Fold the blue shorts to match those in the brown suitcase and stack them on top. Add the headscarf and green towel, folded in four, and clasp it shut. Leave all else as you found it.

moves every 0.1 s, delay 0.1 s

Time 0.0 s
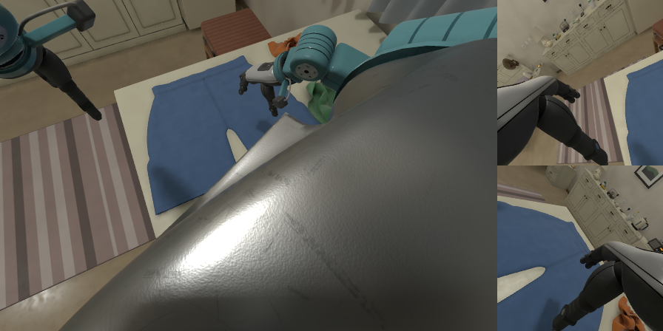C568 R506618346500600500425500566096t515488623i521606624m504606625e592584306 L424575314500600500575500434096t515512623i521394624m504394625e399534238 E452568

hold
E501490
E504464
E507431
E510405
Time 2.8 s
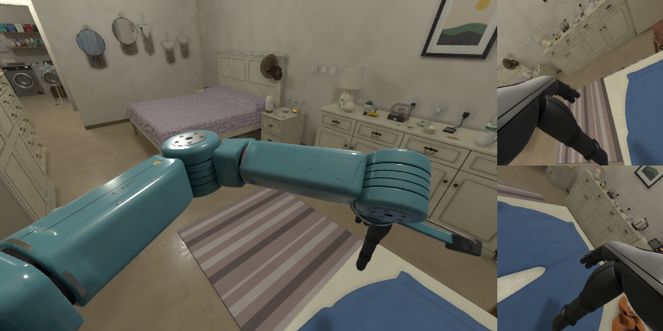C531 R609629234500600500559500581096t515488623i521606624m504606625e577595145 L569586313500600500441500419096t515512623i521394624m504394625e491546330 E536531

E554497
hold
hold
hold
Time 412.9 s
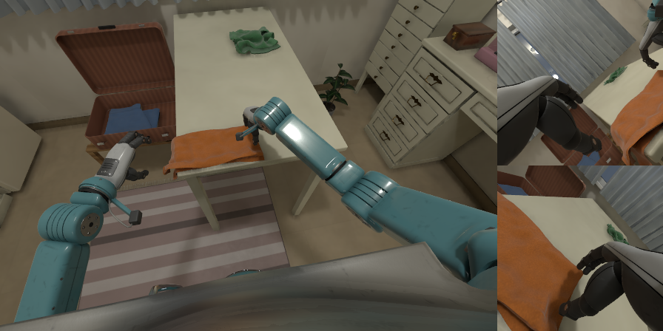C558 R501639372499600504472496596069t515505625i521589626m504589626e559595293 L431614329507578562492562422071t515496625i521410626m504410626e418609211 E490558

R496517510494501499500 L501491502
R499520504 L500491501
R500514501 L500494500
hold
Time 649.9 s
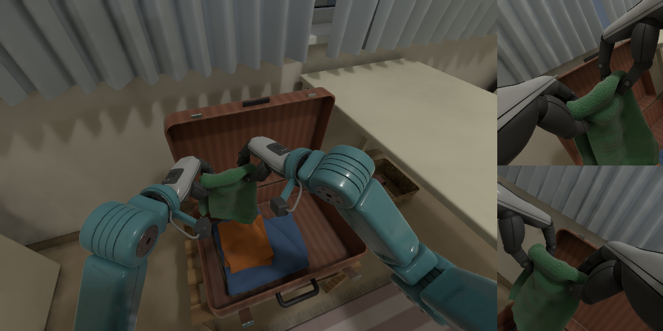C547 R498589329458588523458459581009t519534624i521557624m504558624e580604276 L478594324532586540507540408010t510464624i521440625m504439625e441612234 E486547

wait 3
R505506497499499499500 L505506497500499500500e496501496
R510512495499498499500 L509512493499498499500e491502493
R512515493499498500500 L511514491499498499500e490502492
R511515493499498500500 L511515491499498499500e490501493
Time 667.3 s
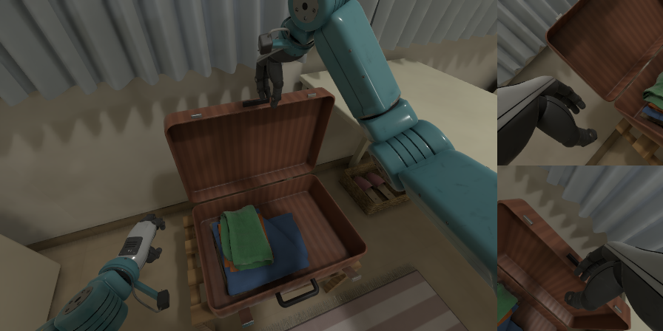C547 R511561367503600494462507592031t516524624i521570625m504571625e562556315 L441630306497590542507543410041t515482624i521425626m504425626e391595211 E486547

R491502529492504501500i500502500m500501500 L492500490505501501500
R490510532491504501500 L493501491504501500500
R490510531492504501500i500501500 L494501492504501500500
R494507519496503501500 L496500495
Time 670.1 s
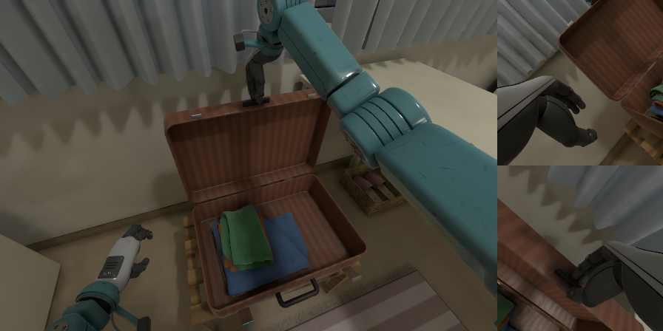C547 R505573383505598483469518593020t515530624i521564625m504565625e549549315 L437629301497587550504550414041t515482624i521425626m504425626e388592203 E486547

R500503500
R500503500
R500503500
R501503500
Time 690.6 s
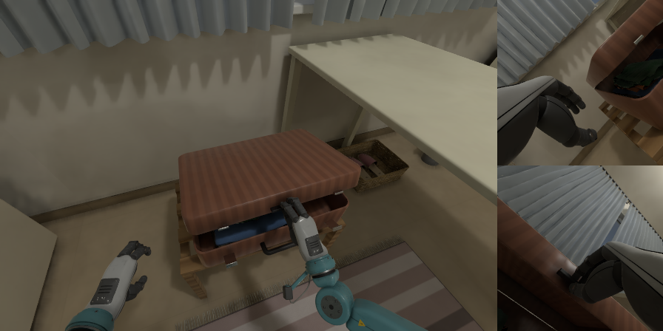C547 R524623324470529591491404528003t516539623i521556624m504557624e597606237 L439628291497587550505550413041t515482624i521425626m504425626e415603178 E486547

R502524499507500502500
R502524499507500502500
R502522500506501502500
R501520501505501502500
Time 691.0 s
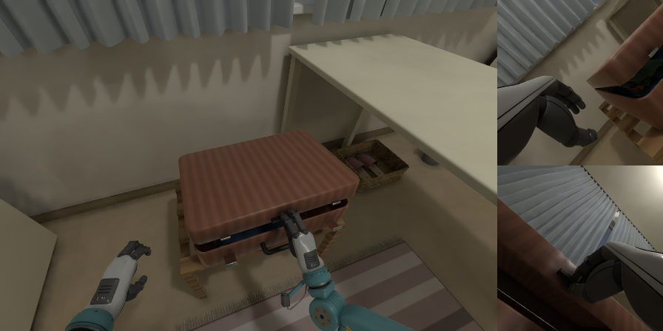C547 R525633322469519593494402519003t516539623i521556624m504557624e591608240 L439628291497587549505550413041t515482624i521425626m504425626e415603178 E486547

R501516502505501501500
R501513502504500501500t502516493m501497499
R501510503503500501500
R500508503502501501500
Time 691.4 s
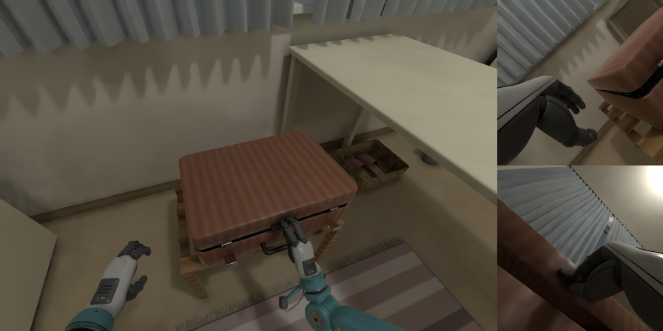C547 R525639321468514594496401513003t516539623i521556624m505558624e586610242 L439628291497587550505550413041t515482624i521425626m504425626e415603178 E486547

R500504503502501500500
hold
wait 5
R500500504
R501501504501501501500
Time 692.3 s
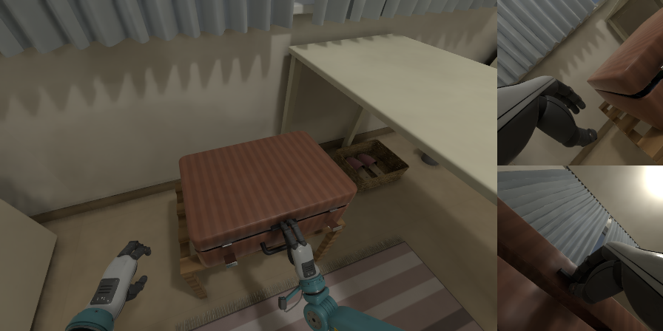C547 R525640321468512594497401512003t516539623i521556624m505557624e585611243 L439628291497587550505550413041t515482624i521425626m504425626e415603178 E486547

R501503504
R501505504502501501500
R501505504
R501505504502501500500
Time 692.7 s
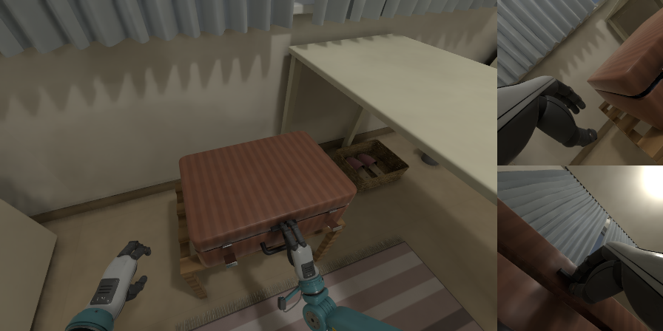C547 R525642321468510594498401510003t516539623i521556624m505557624e582612244 L439628291497587550505550413041t515482624i521425626m504425626e415603178 E486547

R501504504502501500500
R501504504502501500500
R501504504502501501500
R501504504
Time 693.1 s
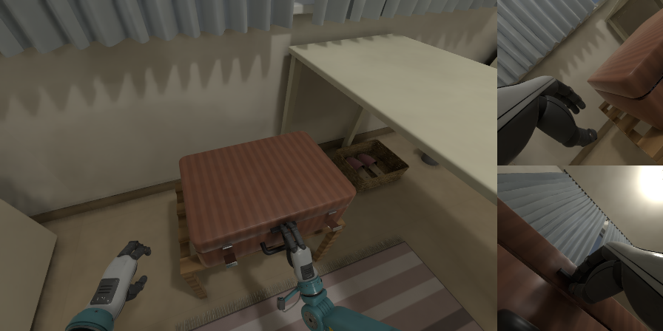C547 R525644321468508594498400508003t516539623i521556624m505557624e580612245 L439628291497587550505550413041t515482624i521425626m504425626e415603178 E486547

R501503504501501500500
R501503504501501500500
R501504504501501500500
R500500500500500500500
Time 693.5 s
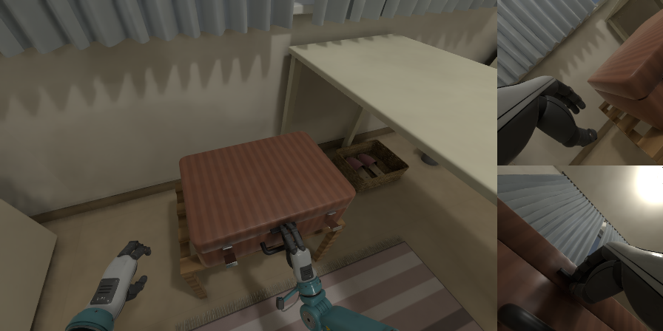C547 R525645321468506595500400506003t516540622i521557624m505558624e577613246 L439628291497587550505550413041t515482624i521425626m504425626e415603178 E486547

hold
R500500501
hold
hold
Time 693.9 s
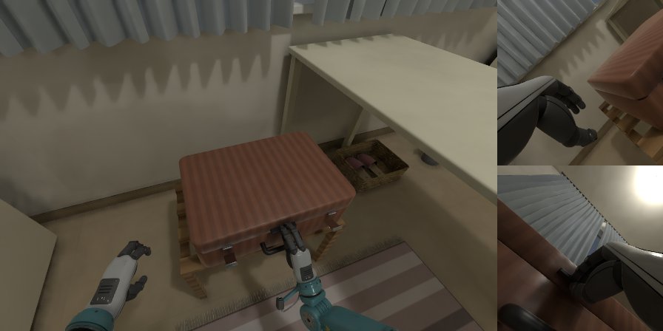C547 R525645321468506595500400506005t516539623i521558625m505559624e577613246 L439628291497587550505550413041t515482624i521425626m504425626e415603178 E486547

hold
Rt501513495i499489496
Rt500506498i499495498m500498499
Rt500499500i500501500m500501500
hold
Rt500499500i500502500m500502500
Rt500498500i500502500m500502500
Rt500498500i500503500m500503500
Rt500498500m500502500
Rm500501500
Ri500502501m500499500
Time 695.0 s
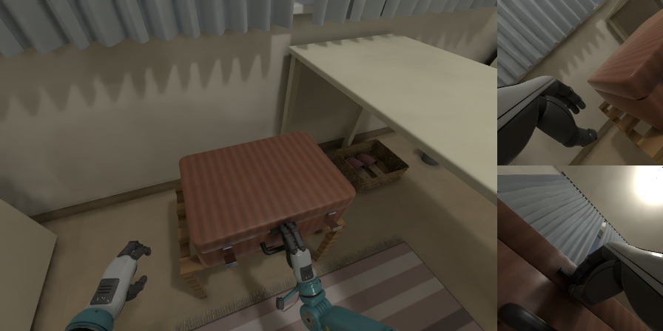C547 R526645321468506595500400506011t516536623i521561624m505562624e577613246 L439628291497587550505550413041t515482624i521425626m504425626e415603178 E486547

Ri500502501m500499500
Ri500503501
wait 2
R503496492498500499500t500495500i501507500m500504500 L508502496504500500500t500503500i500496500m500497500
R505491483495499498500t500495501i501507501m500503501 L516505491509500500500t500502500i500497500m500498500
R506488479492498496500t499489501i500509500m500509501 L519505489510500501500t500507500i500493500m500493500
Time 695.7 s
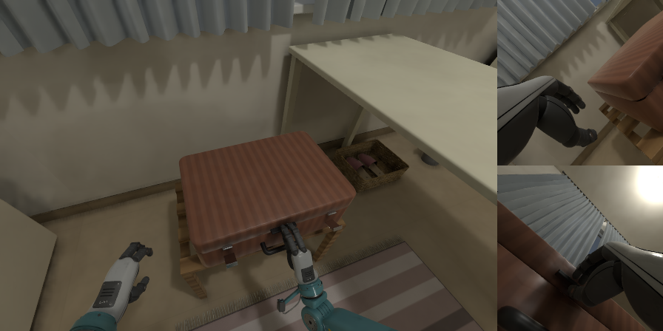C547 R526644318468508594498400508015t516534623i522565625m505563624e579612245 L441629290498585553505553415044t515483624i521424626m504423626e418603176 E486547

R504486482491498495500t499494501i499502500m500504500 L518505491510500501500t500502500i500499500m500499500
R501484489490497496500t500490501i499505500m499507500 L516505494509500501500t500506500i500494500m500494500
R498482496490497496500t500496500i500501500m499502500 L515506495507499500500t500502500i500499500m500499500
R496482500490497496500t500494500i500504500m500505500 L514505497507499500500t500507500i500493500m500493500
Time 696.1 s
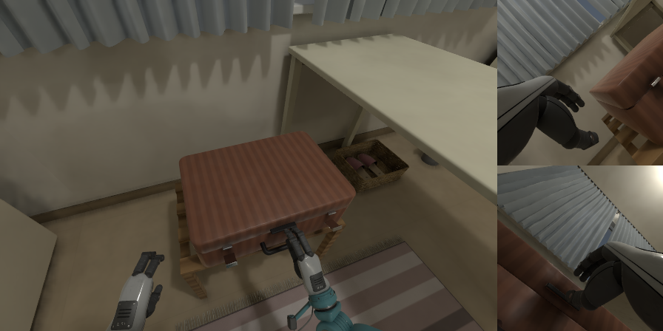C547 R527637312466526590491403524033t515523624i521571625m504571625e597606236 L449631287496576565504565424055t515488624i521418626m504418626e441602166 E486547

R496483501490497496500t500496500i500503500 L513504498507500500500
R497489500494498497500m500503500 L508503498
R498496499498499499500 L503502499501500500500e505499499
Le494501500
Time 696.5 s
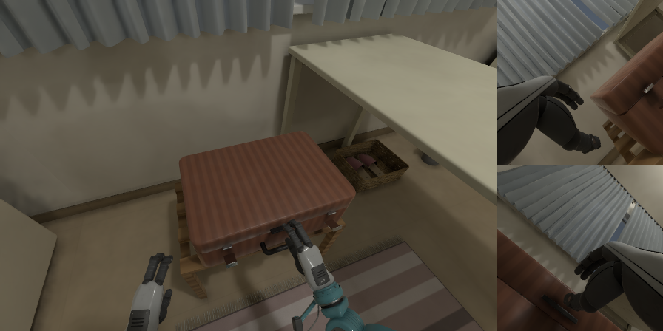C547 R526633312465536586486407533039t515520624i521574625m504574625e602602234 L453632286496572570504570428064t515493624i521413626m504413626e453600165 E486547

Le490501500
Le487501500
R500499501499500500500t500499500i500501500m500501500 L502501500t500503500i500498500m500498500e480503501
R499493501495499498500 L506506499e464505505
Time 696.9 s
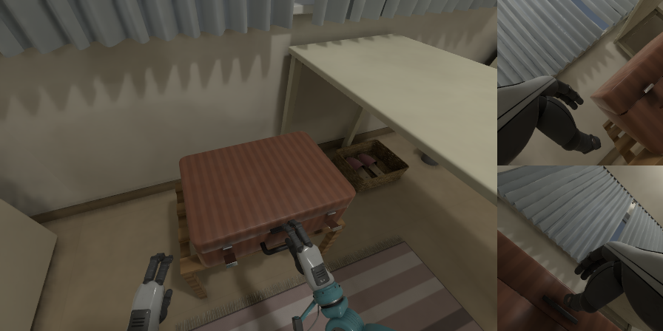C547 R526633312464536586486407533040t515519624i521574625m504574625e602602234 L453633286496572570504570428066t515494624i521413626m504413626e447601165 E486547

R497486501492498496500t500498500i500502500m500502500e510492491 L511505498505499501500i500497500m500497500e454505509
R495482500490497495500 L513502497509499501500t500503500i500497500m500497500e463503511
R495483501489497495500t500497500i500502500m500502500 L514502497509500500500t500503500i500496500m500497500
R494484503489497496500 L513505498507500500500t500504500i500496500m500496500
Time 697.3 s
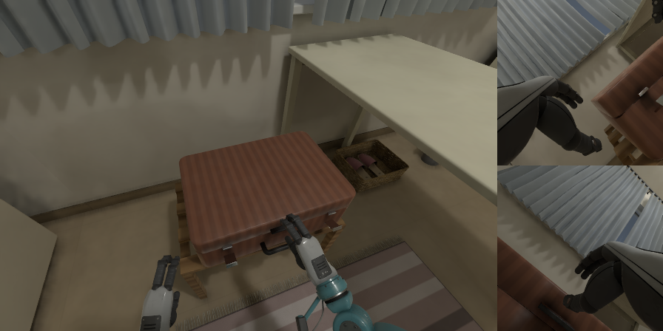C547 R524627312464550579478414546044t515518624i521576625m504576625e606599230 L458634286494565576504576435073t515497625i521409626m504409626e432603170 E486547

R493485505489497495500t500498500i500502500m500502500 L513505499506500500500t500504500
R490487509489498495500 L514505500506500500500i500497500m500497500
R488489511490498495500t500498500i500502500m500502500 L514504501505500500500t501504500i500497500m500496500
R487490513490497495500 L513505502505499500500
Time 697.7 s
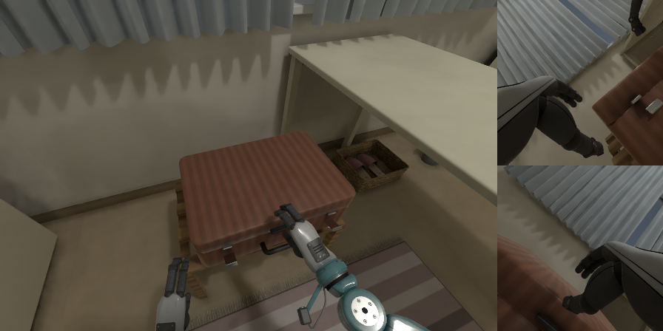C547 R521622315465563569472422557047t515516624i521578625m504578625e605600227 L463636286494558581504581442080t515501625i521405626m504406626e430605173 E486547

R487491513489497494500t500498500i500502500m500502500 L513505502505499501500t500503500i500497500m500496500
R486492513489498494500 L513505503505500501500t500502500
R487493512489498494500t500498500i500502500m500502500 L513504502505500500500t500503500i500497500m500497500
R487493513489497494500 L513504502505500500500
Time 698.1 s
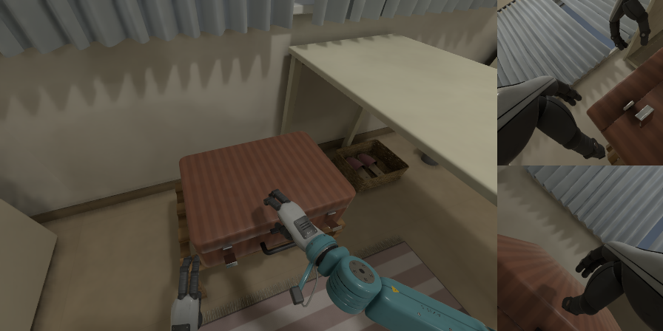C547 R514618321470577556463436567051t515514624i521580625m504580625e605600247 L470638287493551586504586449089t515505624i521401626m504401626e433608179 E486547

R487492513489497494500t500498500i500502500m500502500 L513505502505500500500t500503500i500497500m500497500
R487492513489498494500 L513505502505500500500
R487492513489498494500t500498500 L513504502505500501500t500503499i500497499m500497499
R486493513489498494500i500501500m500501500 L513505502505500501500
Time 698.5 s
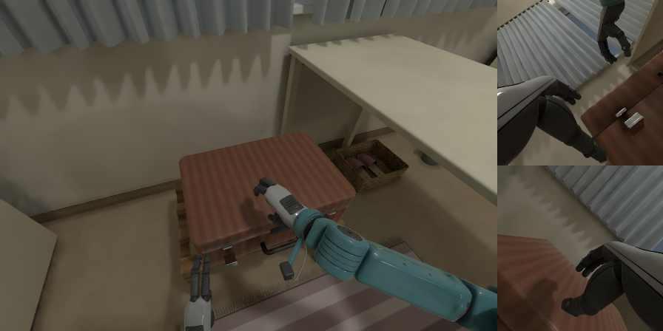C547 R510616325475586544456449574055t515512624i521582625m504582625e602599260 L475639288493545589504589455094t515508624i521398626m504399626e435610183 E486547

R486496514489497494500i500502500m500501500 L514505503505500500500m500498499
R485502515489497494500 L514506504504499500500
R485507516489498494500t501498500m500502500 L513507506503499500500e508506517
R485510517490498493500 L513507506503500501500t500501500i500499500m500499501e507505518
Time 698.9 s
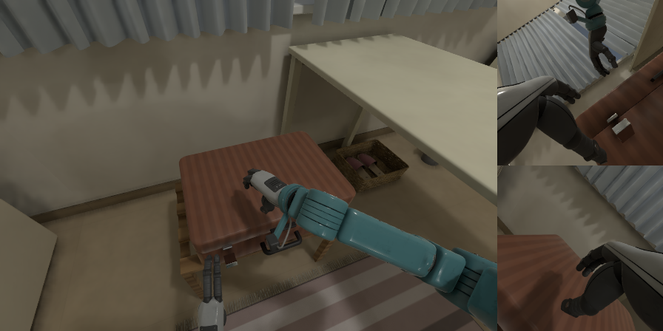C547 R504616331482594528449466579057t515511624i521583625m504583625e594597274 L481641289491539592504592462096t515510624i521397625m504396625e440612189 E486547

R485510517490498493500i500501500m500502500 L513508506503500501500
R484510517490498494500t500499500 L513507506503499500500t500501500i500499500m500498501
R484511517490498494500t500498500i500502500m500501500 L513508506503499500500m501499500
R485510517490498493500 L513508506503500500500t500501500i500499500m501499500
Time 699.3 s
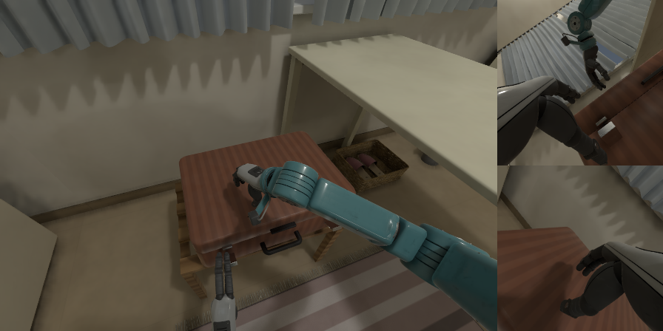C547 R497621338492599511444486581060t515509624i521584625m504585625e580594286 L487645292490533594503594467096t515511623i521395625m504395626e446614198 E486547

R486509516491498494500t500499500 L512506505503500500500
R491506510494499497500 L507504503
L503502501
R500500500500500500500
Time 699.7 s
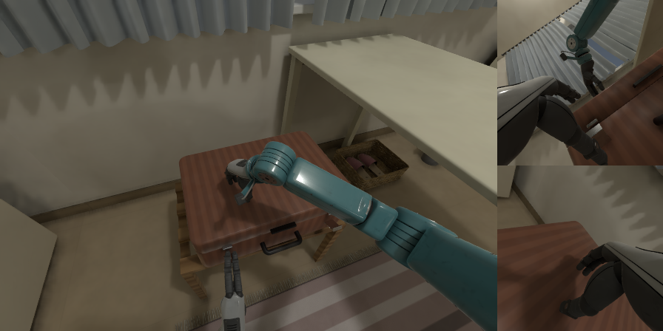C547 R493624342498600502442497581062t515508624i521585625m504585625e573592291 L490646294490531595503595470096t515512623i521396625m504394626e450615202 E486547

hold
L500500500
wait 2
R500505500
R500510499501500500500
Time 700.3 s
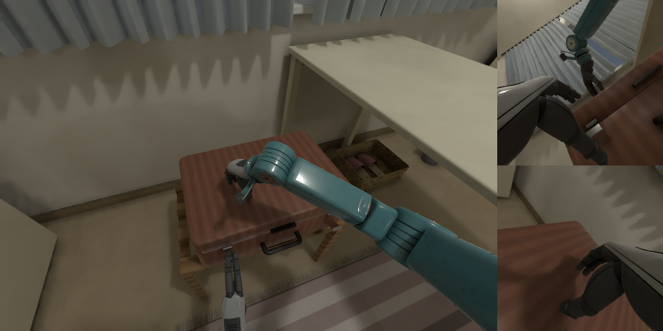C547 R493624342498600502442497581062t515508624i521585625m504585625e573592291 L490646294490531595503595469096t515512623i521396625m505394626e450615202 E486547

R500513499
R500512499e502501499
R500507500
hold
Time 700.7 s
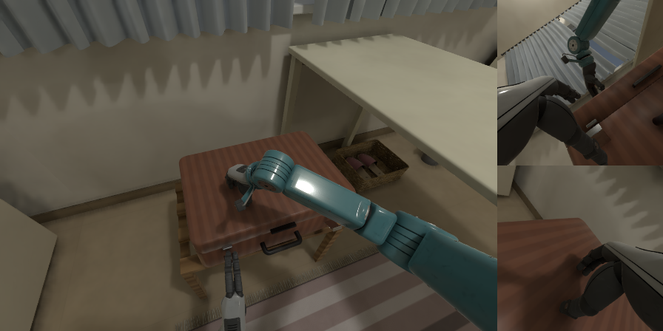C547 R493629342498600503442496581062t515508624i521585625m504585625e573593290 L490646294490531595503595469096t515512623i521396625m504394626e450614202 E486547

hold
R500500500
R500503500
R500506500
R500507500
R500507500
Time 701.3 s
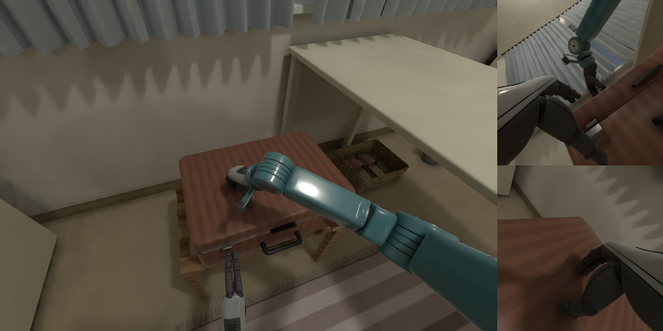C547 R493630342498600503442496581062t515508624i521585625m504585625e573593290 L490646294490531595503595469096t515512623i521396625m505394626e450615202 E486547

R500509500
R501510500
R501510499
R501511499t500502501
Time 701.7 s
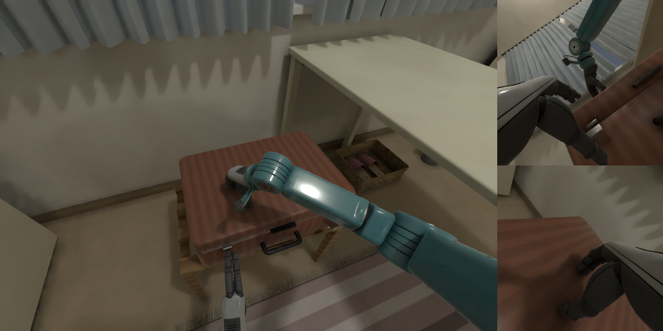C547 R493630343498600503442497581064t515506624i521585625m504585625e573593290 L490646294490531595503595469096t515512623i521396625m505394626e450615202 E486547

Rt500503501
Rt501503501
R502510499t501504501
hold
R502510499502500500500
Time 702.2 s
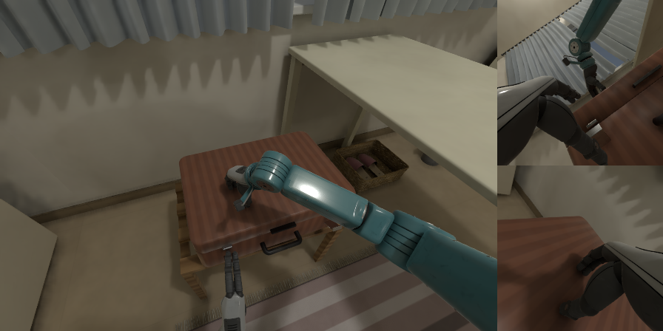C547 R492630343498600502442498581064t515507625i521585625m504585625e572593290 L490646294490531595503595469096t515512623i521396625m505394626e450615202 E486547

Rt501504500
Rt501505500
hold
hold
hold
Rt501505500
hold
Rt501506500
R501510499t501506501
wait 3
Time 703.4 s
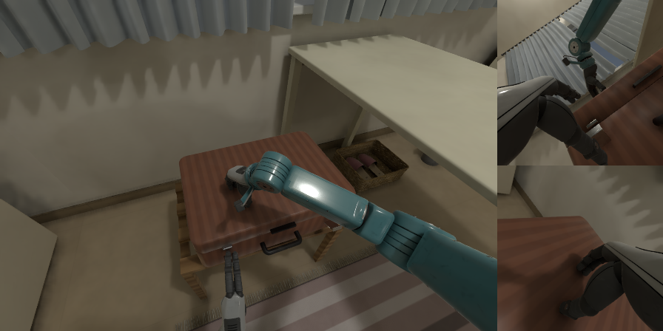C547 R493630343499600502441497581063t515507624i521585625m504585625e573593290 L490646294490531595503595469096t515512623i521396625m505394626e450615202 E486547

Rt501506500
hold
Rt501507500
L500500501
L499500505
L497500508
L497500510
L497500510
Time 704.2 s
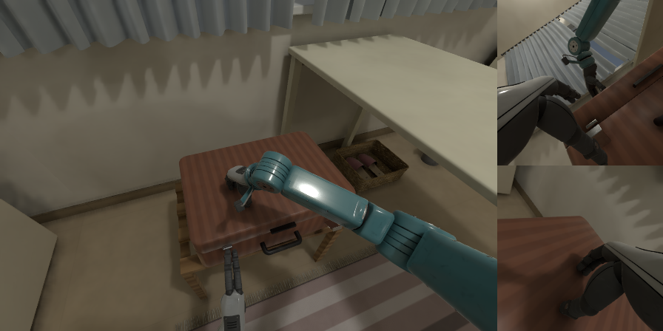C547 R493630343499600502441497581063t515508624i521585625m504585625e573593290 L490646296490531595503595469096t515512623i521396625m505394626e450615204 E486547

L497500510
L497500510
L498499510
L498498510
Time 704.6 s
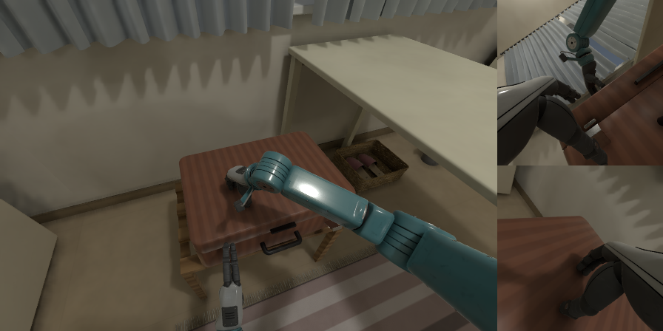C547 R493630343499600502441497581063t515508624i521585625m504585625e573593290 L488646299490531595503595469096t515512623i521396625m505394626e449615206 E486547

Rt502507500 L498497509
L498497508
Rt502508500 L498499505
hold
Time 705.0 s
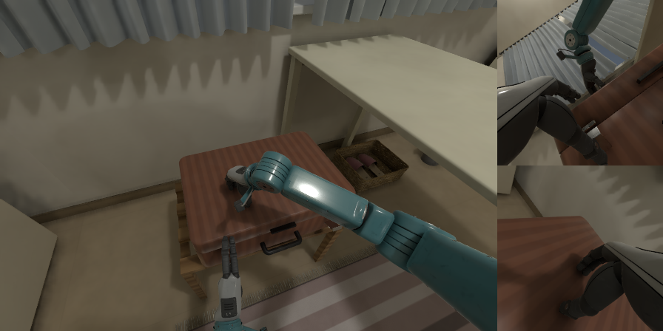C547 R493630343499600502441498581063t515508624i521585625m504585625e573593290 L488644303490531595503595469096t515512623i521396625m505394626e449615208 E486547

L500500501
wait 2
Rt502508501
L500501501
hold
L499501501
hold
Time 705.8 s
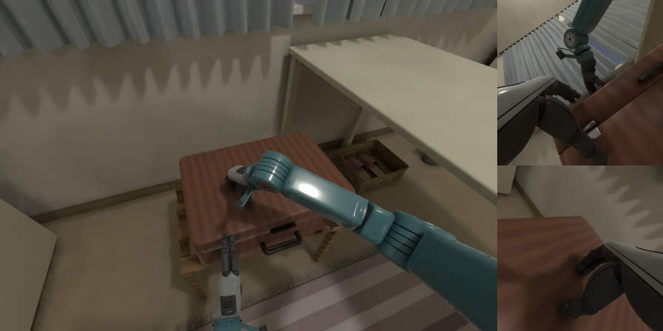C547 R493630343499600502441498581062t515508625i521585625m504585625e573593290 L487644304490531595503595469096t515512623i521396625m505394626e449615208 E486547

Rt502508500
L500501501
L500500501
L500497501
L500496501
L500496501
L500495502
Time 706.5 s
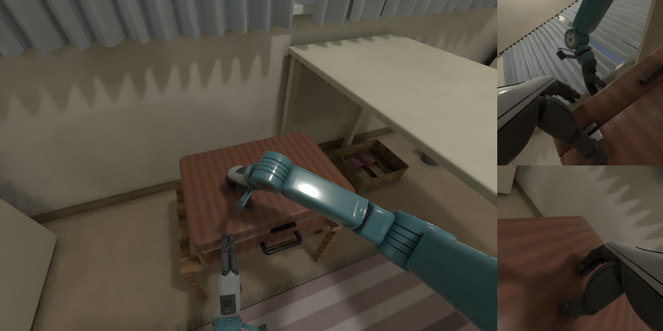C547 R493630343499600502441498581062t515508625i521585625m504585625e573593290 L487643304490531595503595469096t515512623i521396625m505394626e448615207 E486547

L499495502
L499495502
Rt502508499 L500495502
L500496503
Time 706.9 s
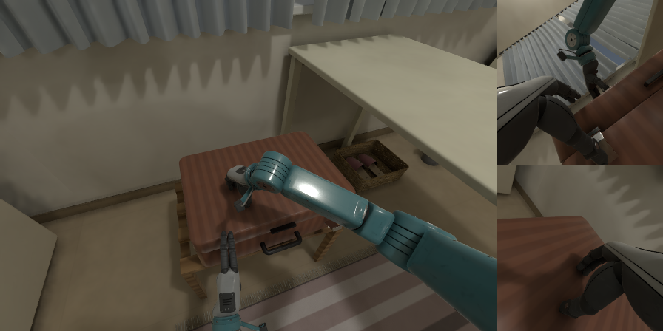C547 R493630343499600502441498581062t515508625i521585625m504585625e573593290 L487640305490531595503595469096t515512623i521396625m505394626e447615206 E486547

L499496503
Rt502508500 L499495503
L499496503
L499496504
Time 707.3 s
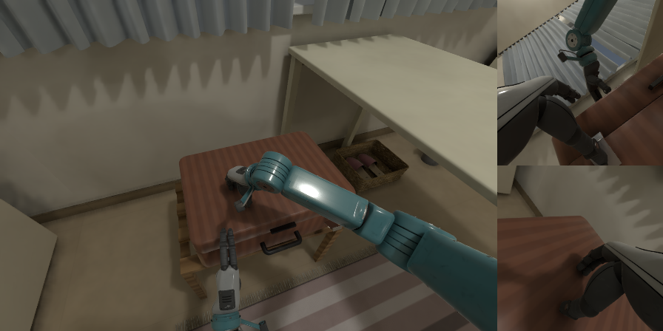C547 R493630342499600502441498581062t515508624i521585625m504585625e573593290 L487638306490531595503595469096t515512623i521396625m505394626e447615206 E486547

L498497504t501500500
Rt502509501 L498497505
L498497505
L499497505
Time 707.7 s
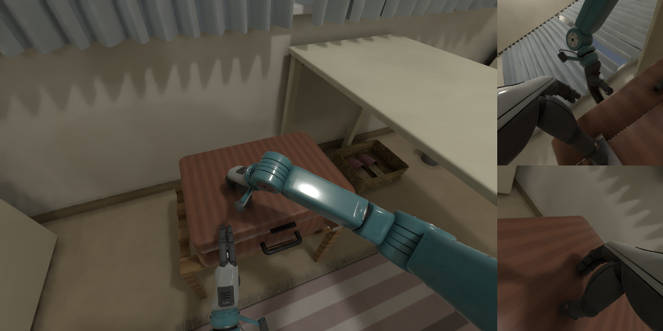C547 R493630343499600502441497581062t515508624i521585625m504585625e573593290 L486636307490531595503595469096t516513623i521396625m505394626e446615207 E486547

L499497505
L499498504
Lt499499500
Lt499500500
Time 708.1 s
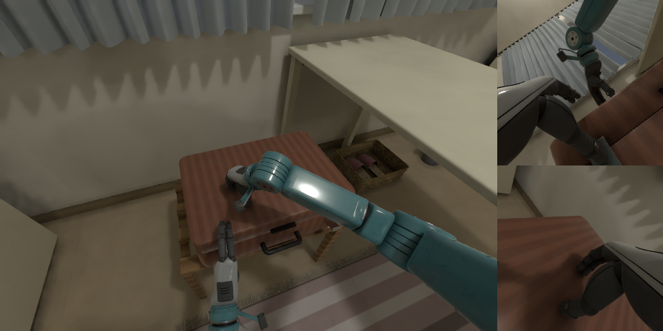C547 R493630343499600502441498581062t515508624i521585625m504585625e573593290 L486635309490531595503595469096t516513623i521396625m505394626e446615207 E486547

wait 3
L499500502t500499500
Le502500498
L499501502
L500501502
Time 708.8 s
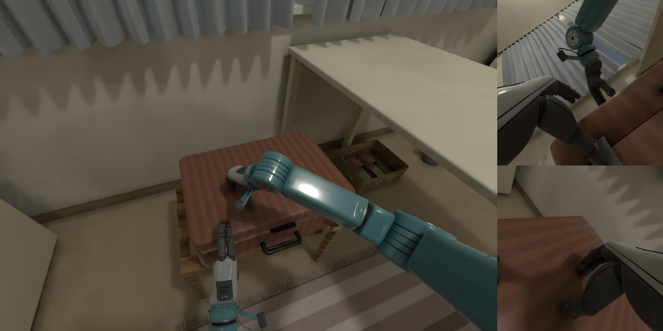C547 R493630342499600502441498581062t515508624i521585625m504585625e573593290 L486635309490531595503595469096t516513622i521396625m505394626e446615206 E486547

L499501503
L499500503t499498501
L499500503500500501500
Lt499496501
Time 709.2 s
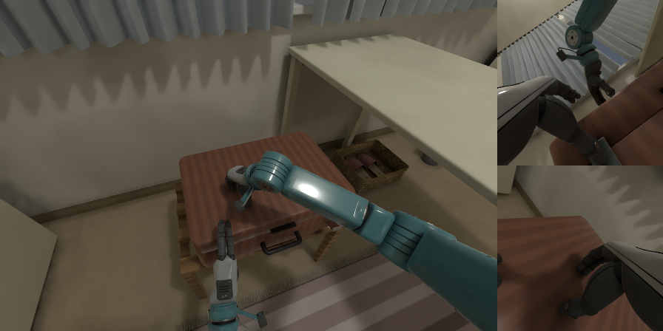C547 R493630343499600502441498581062t515508624i521585625m504585625e573593290 L486635309490531594503595469096t515514622i521396625m505394626e446615207 E486547

L498501503
L498501503
Lt499496500
L498501504t498498500
